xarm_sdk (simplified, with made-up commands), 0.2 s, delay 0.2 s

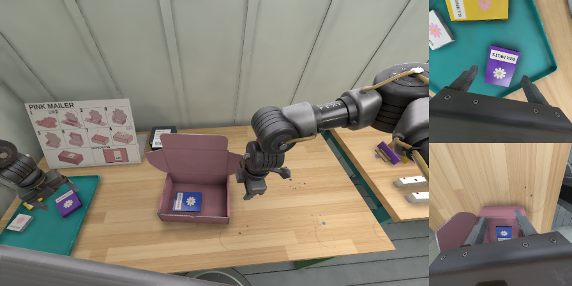R 416 -52 163, 8 10 -99, -96 -27 -10, 60. L 328 635 61, 0 0 -100, 81 -59 0, 94. Base. Head 8 49. Camera 126 11 715, 65 9 -76, 14 -99 0
right.set_servo_cartesian([416.2, -51.8, 163.2, -174.0, 4.1, -73.9])
right.set_gripper_position(467)
left.set_servo_cartesian([328.2, 634.6, 61.1, -179.9, 0.1, 53.8])
left.set_gripper_position(724)
base.move(0.0, 0.0, 0.0)
head.move(7.9, 49.4)

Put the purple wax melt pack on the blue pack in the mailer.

right.set_servo_cartesian([417.0, -51.7, 162.9, -174.0, 4.1, -73.9])
left.set_servo_cartesian([329.1, 634.5, 19.3, -180.0, 0.0, 53.4])
